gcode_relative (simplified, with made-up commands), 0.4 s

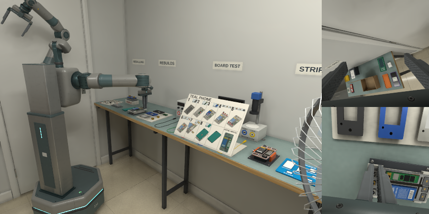R 490 -527 869, 0 1 -100, -89 45 0, 8. L -22 335 1539, -19 64 -75, 64 -49 -59, 128. Base. Camera -1104 -1292 1345, 90 34 -26, 36 -93 0

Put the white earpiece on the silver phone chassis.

T1 G91 G1 X0.7 Y0.1 Z0.6 A-0.4 B-0.1 C0.0 S12.1
